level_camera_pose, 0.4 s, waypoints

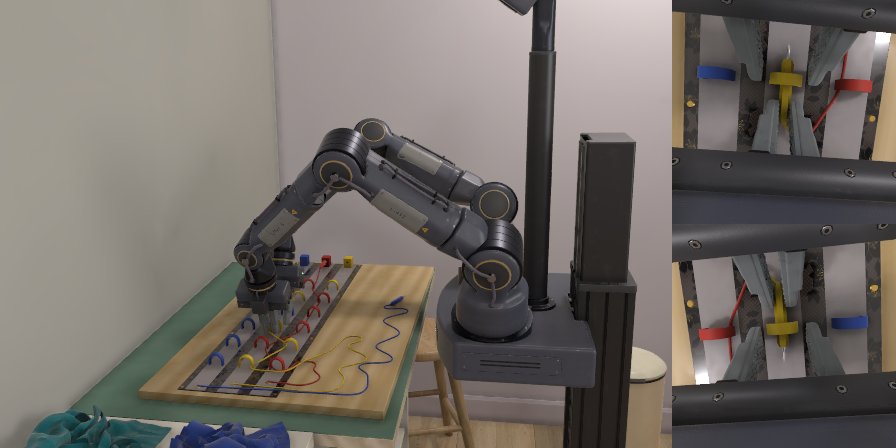R -157 633 1626, -8 93 -36, -97 0 22, 41. L -165 635 1584, 8 93 36, 97 1 -22, 10. Base. Camera 1478, -1 25 97, 100 3 0
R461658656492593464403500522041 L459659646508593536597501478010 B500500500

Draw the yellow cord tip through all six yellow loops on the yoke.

R462659659492593464403500522041 L459659649508593537598501478001
